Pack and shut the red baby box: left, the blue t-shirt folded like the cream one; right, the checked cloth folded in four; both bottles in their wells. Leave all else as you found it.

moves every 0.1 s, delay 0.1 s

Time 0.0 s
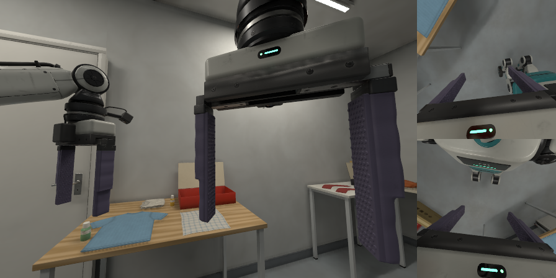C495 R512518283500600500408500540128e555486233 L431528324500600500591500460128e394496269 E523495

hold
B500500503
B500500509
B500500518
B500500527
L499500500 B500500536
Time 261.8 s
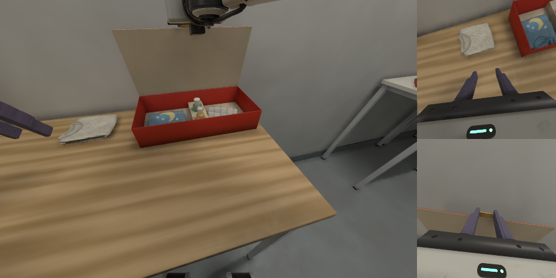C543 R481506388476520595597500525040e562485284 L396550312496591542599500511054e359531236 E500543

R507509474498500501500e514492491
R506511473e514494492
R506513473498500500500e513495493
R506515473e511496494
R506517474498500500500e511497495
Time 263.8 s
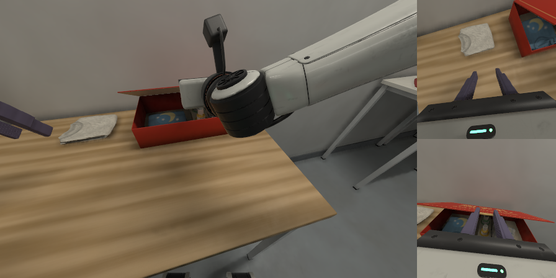C543 R491539349477526594597501524040e573486282 L396550312496591542599500511054e359531236 E500543

R502525493499499500500
R501524494
R501523496498500500500
R501521497e493508507
R500520498
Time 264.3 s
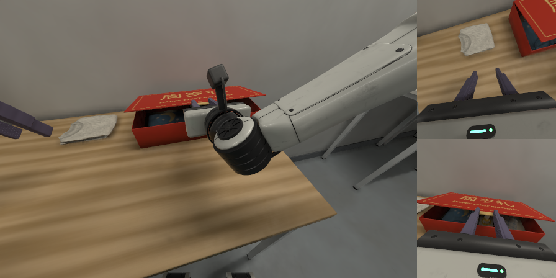C543 R492552345477528593597501524040e569491287 L396550312496591542599500511054e359531236 E500543

R500519498499500500500
R500516499
R500514499
R500513500499499500500
R500511500
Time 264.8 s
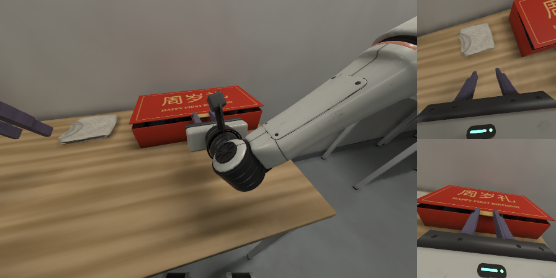C543 R492561344477528593597500524040e566496291 L396550312496591542599500511054e359531236 E500543

hold
R500502500
hold
hold
R500501500
R500503500e498499499
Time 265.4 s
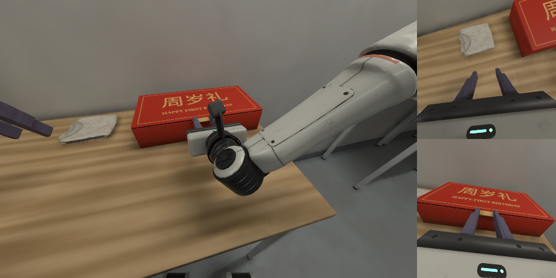C543 R492563344477529593597500524039e566497291 L396550312496591542599500511054e359531236 E500543

R500503500
R500502500
R500502500
hold
hold
R500502500499500500508
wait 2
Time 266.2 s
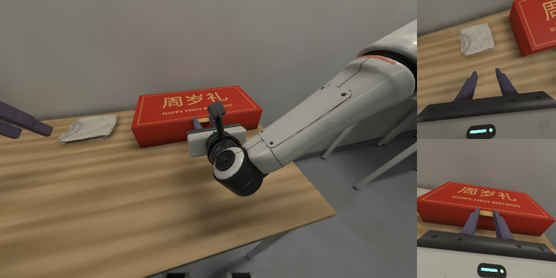C543 R492563344477529593597500524040e565497291 L396550312496591542599500511054e359531236 E500543

hold
R500500500500500500512
R500500499
R502499494499500500508
R505497487498500500500
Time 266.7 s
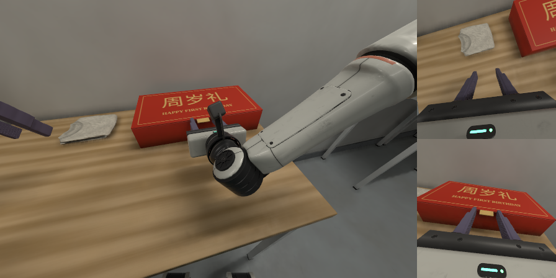C543 R492564344477529593597500524067e566497291 L396550312496591542599500511054e359531236 E500543

R509495482497500499510
R512494480495500498500
R516493481494500498507e519484485
R519492482492499497500e525482480
R523491484491499496506e533483477
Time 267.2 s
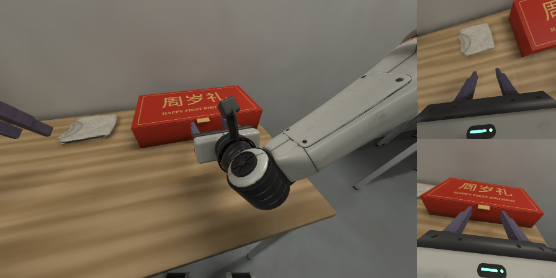C543 R499561334477538590597500525084e575489284 L396550312496591542599500511054e359531236 E500543

R527490486491500497500e537486473
R528490490492500497506e539490470
R527491494492500497500e538495470
R525492497493500497503e534499474
R522493500494500498500e528501477
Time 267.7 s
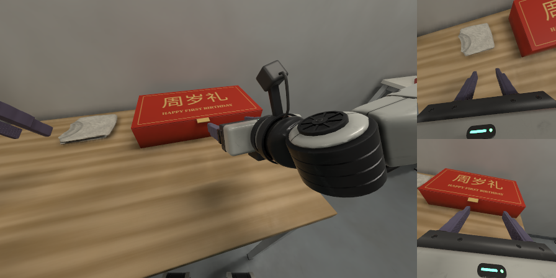C543 R513555328479553582597498526099e596485269 L396550312496591542599500511054e359531236 E500543

R515495501496500498500
R506497501
hold
hold
hold
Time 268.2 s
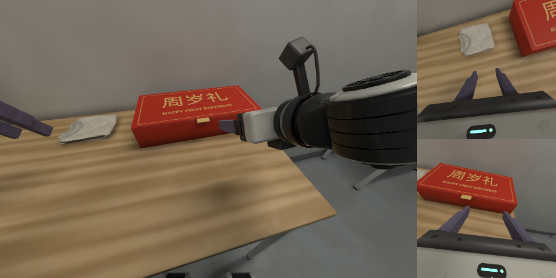C543 R519554328480557580596497526099e600485264 L396550312496591542599500511054e359531236 E500543

hold
hold
hold
hold
hold
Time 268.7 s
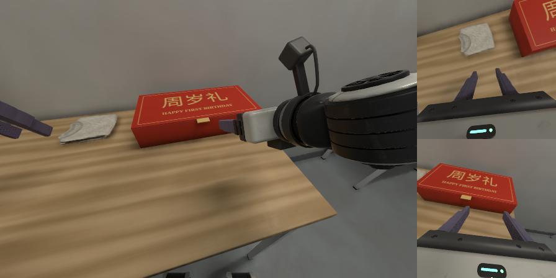C543 R518554328480557580597497526099e600485264 L396550312496591542599500511054e359531236 E500543

hold
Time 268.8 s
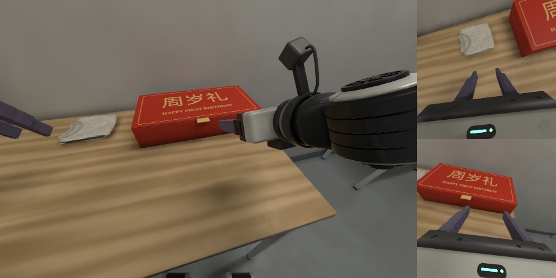C543 R518554328480557580597497526099e600485264 L396550312496591542599500511054e359531236 E500543

hold
hold
hold
hold
hold
R501500500
hold
R500500500
done
